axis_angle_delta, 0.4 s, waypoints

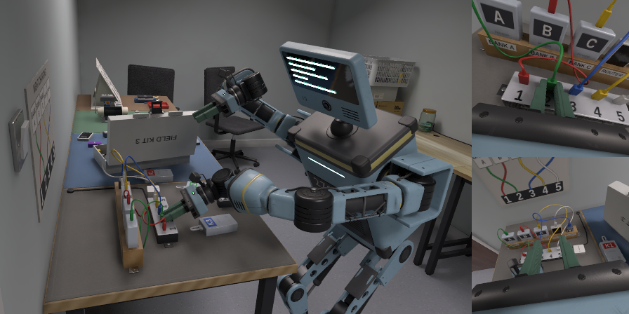R 533 -233 321, 85 -15 -50, -17 -99 1, 30. L 675 -125 48, 87 -15 -47, -17 -99 1, 15. Base. Camera 1036 801 630, -50 -79 -35, -86 50 9

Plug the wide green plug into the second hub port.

right position: 0.3 -0.1 -0.1; rotation: 0.30 0.95 -0.03 0.1
left position: 0.2 -0.1 -0.3; rotation: -0.17 -0.98 -0.04 0.5; gripper: 0.0
base: 0.0 0.0 0.0
